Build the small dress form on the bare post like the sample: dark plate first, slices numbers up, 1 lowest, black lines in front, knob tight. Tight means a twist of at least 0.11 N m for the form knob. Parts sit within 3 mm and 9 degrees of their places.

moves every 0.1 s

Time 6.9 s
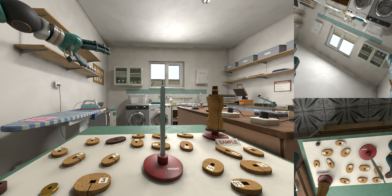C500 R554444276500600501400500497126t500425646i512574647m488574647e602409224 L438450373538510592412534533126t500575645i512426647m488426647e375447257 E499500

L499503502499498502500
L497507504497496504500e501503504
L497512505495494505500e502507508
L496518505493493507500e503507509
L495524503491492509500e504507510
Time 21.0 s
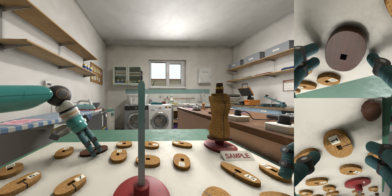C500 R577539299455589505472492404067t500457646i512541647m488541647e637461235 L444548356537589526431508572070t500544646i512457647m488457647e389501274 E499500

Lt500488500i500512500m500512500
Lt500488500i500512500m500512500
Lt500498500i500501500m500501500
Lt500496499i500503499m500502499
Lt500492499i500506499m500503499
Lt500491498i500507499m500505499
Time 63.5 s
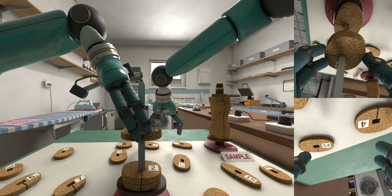C500 R520532363512589544407494537095t500443645i512555647m488555646e566448296 L496515306545589502479508597051t500537645i512468646m488471647e401489287 E499500

L500533499e496518493
L500532499e497517493
L500526499
L500518499
L500510499
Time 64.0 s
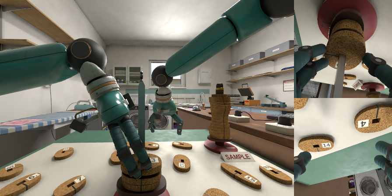C500 R520532363512589544407494537095t500443645i512555647m488555646e566448296 L495530306545589503479508597051t500537645i512468646m488471647e400497284 E499500

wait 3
L500501499
L500503499
hold
hold
L500502499499500500500t500493499i500505499m500505498
Lt500498500i500502500m500502500
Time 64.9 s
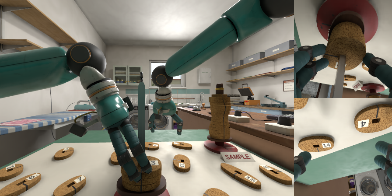C500 R520532363512589544407494537095t500443645i512555647m488555646e566448296 L496531306546589502479508597051t500537645i512468646m488471646e399498283 E499500

Lt500501500i500499500m500499500
Lt500502500i500498500m500497500
Lt500503500i500496500m500496500
Lt500503500i500495500m500494501
L500501500t500506500i500492500m500486501
Lt500504500i500494500m500486500
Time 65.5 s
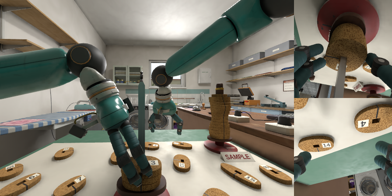C500 R520532363512589544407494537095t500443645i512555647m488555646e566448296 L496532305546589502479509597062t500543645i512462646m488465647e399498283 E499500

Lt500501500m500492500
Lt500498500m500499500
hold
hold
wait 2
R498501500 L498498500
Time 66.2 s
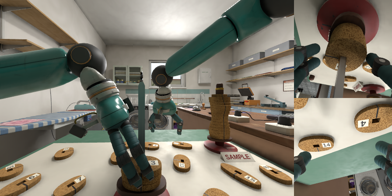C500 R520532363512589544407494537095t500443645i512555647m488555646e566448296 L495532305546589502479508597068t500543645i512459646m488458647e399498283 E499500

R491504499 L489491499
R481508499 L477482499t500497500i500502500m500503500
R471512499 L462478498500498500500t500496500i500503500
R466515499 L450478499500496500500t500498500i500502500
R470513499 L443486500499491500500t500497500i500503500m500502500
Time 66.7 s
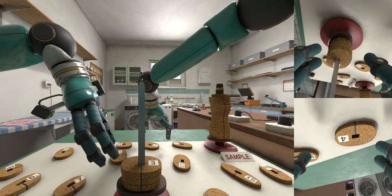C500 R507538363512589544407494537095t500444645i512555647m488555646e557453298 L477522305546589505474508596062t500540645i512461646m488460647e386491275 E499500

R477509499 L441494500499485500500t500499500i500500501m500501500
R488505499 L440499500500482500500t500501500i500500501
L440501501500480500500t500501500i500499500
L440503502499478500500e470463444
Re498498500 L441507501499476500500
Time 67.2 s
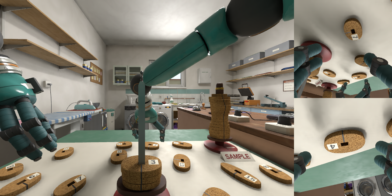C500 R502539362512589544407494537095t500444645i512555647m488555646e551456299 L443522306541589520441509580062t500540645i512461647m488461647e365476247 E499500

L442512501499472501500
L445516501500469501500
L455525500500467500500
L466528500500467500500
L480527500500472501500
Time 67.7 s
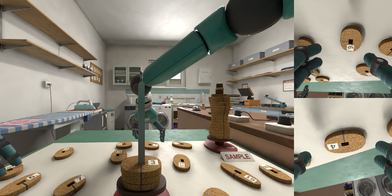C500 R502539362511589544407494537095t500443645i512555647m488555646e551456299 L418534307523589539406510534062t500540645i512461647m488461647e363455228 E499500

L490523501500478501500
L496514501500487500500
hold
hold
hold
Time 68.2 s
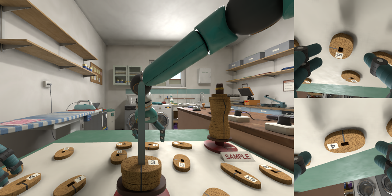C500 R502539362512589544407494537095t500443645i512555647m488555646e551456299 L417539307517589542402510519062t500540645i512461647m488461647e362460229 E499500

R501508508
R502515515500501500500 L500500500
R502520515
R501519511500501500500
R500515505
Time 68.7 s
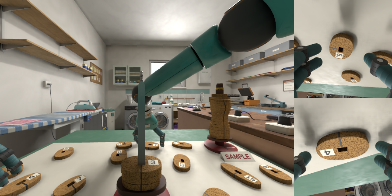C500 R503548368512589543408494538095t500443645i512555647m488555646e548464300 L417539307517589542402509519062t500540645i512461647m488461647e362460229 E499500

R500509502
R500505500
R500502500
hold
Rt500505500i500496500m500495500
Rt500513500i500489500m500487500
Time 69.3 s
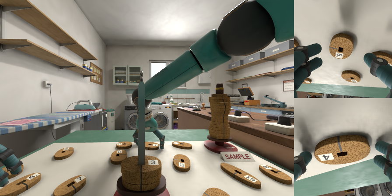C500 R503549369512589544408494538090t500446645i512554647m488553646e548466300 L417539307517589542402509519062t500540645i512461647m488461647e362460229 E499500

Ri500488500m500487500
Ri500488500m500495500
Rt500495500i500499500
Rt500496500i500497500m500498500
Rt500502500i500495500m500495500
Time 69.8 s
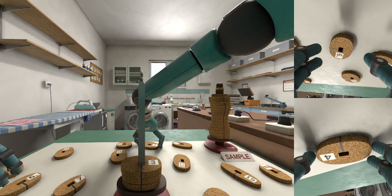C500 R503549369512589544408494538079t500450646i512549646m488543646e548466300 L417539307517589542402509519062t500540645i512461647m488461647e362460229 E499500

Rt500509500i500490500m500491500
Rt500509500i500489500m500492500
Rt500508500i500488500m500493500
hold
Rm500493499
Rt500509499
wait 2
